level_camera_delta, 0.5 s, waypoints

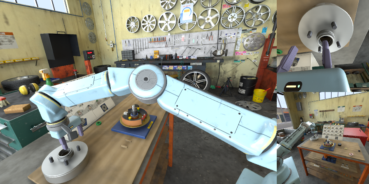R -304 341 377, 0 100 0, -39 0 -92, 67. Base. Camera 451, -3 36 93, 100 8 0

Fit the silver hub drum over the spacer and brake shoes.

R474506472500482500500 B500500500
